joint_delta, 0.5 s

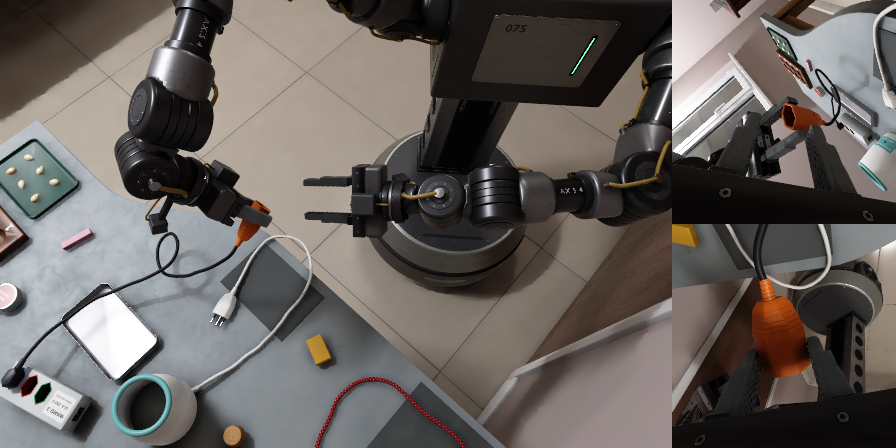R joints -31 136 3 81 -40 77 -15, 476 -487 182, -10 56 -82, -66 -66 -37, 44. L joints 85 -19 -78 67 -26 5 -64, 452 -393 195, -9 -96 -25, 80 8 -60, 44. Torso joints 552. Camera 829 -331 925, -42 -3 -91, -7 100 1

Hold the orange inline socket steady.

R598605498659429317285490 L365464644497490354802500
